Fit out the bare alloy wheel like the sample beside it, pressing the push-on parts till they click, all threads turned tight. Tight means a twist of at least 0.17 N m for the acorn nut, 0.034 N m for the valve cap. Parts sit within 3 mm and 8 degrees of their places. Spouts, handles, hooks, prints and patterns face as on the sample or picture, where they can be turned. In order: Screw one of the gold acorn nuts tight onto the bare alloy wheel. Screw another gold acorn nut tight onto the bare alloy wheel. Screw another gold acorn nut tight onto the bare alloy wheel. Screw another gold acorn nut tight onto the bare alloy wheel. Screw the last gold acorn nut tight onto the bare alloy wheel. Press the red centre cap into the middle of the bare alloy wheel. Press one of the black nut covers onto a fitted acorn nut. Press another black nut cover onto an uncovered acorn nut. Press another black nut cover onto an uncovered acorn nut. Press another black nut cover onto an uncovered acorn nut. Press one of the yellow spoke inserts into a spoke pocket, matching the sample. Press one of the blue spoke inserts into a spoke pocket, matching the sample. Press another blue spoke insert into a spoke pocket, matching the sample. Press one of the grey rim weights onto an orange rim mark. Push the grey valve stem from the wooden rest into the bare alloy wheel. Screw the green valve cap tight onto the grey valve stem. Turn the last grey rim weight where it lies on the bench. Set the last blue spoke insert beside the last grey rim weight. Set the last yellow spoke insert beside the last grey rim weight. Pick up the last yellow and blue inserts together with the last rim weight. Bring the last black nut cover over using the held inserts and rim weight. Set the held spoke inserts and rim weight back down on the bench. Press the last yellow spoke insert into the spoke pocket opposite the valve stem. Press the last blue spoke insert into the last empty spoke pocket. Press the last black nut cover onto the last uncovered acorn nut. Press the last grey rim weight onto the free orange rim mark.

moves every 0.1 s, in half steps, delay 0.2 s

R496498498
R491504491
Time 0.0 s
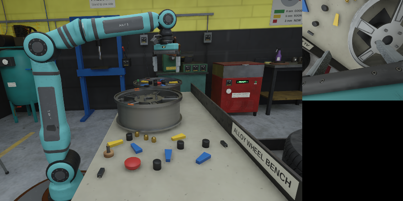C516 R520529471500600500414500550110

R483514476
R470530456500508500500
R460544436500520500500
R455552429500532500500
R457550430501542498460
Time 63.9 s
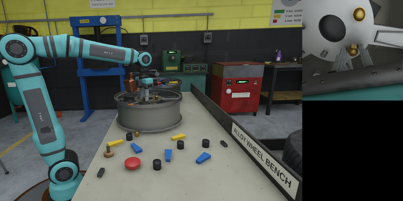C516 R490573497500600500563500422031

R498498499500456500500
R498498499500412500500
R498498499500376500500
R498498499500366500500
R498496499500364500500
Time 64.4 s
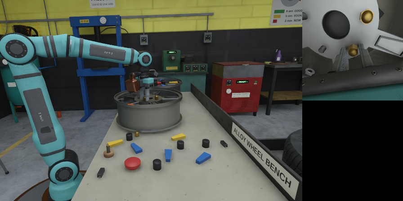C516 R490573497500600500582500443031

R498496499500364500500
R498498499500364500500
R498498499500364500500
R498498499500364500500
R498498499503364499500
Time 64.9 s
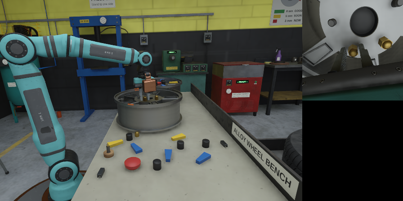C516 R490573497500600500593500536031

R498498499503364499500
R498498499502364501500
R498498499500364500500
R498498499500364500500
R499498497501364498500
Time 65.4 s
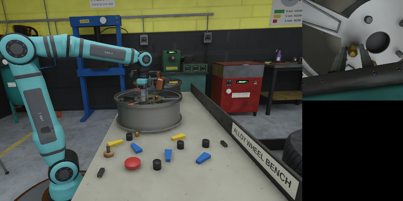C516 R490573497499600500521500598031

R497496496501366498500
R496498498501366498500
R498498499500364500500
R498498499500364500500
R498498499500364500500
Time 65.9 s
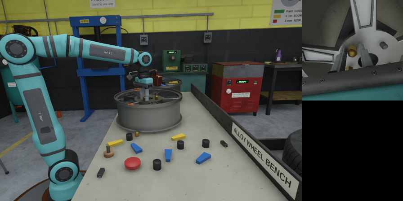C516 R490573497500600500437500578031

R498498499500364500500
R498498499500364500500
R498498499499364502500
R498498499499366502500
R498498499499364502500
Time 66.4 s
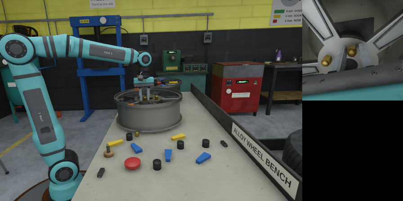C516 R490573497501600500402501481031

R498498499500370500500
R498498499500396500500
R498498499500430500500
R498498499500464500500
hold
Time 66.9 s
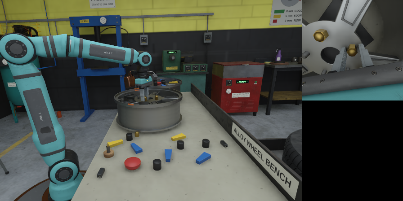C516 R490573497500600500454500411031

hold
R498496499500500500469
hold
hold
hold
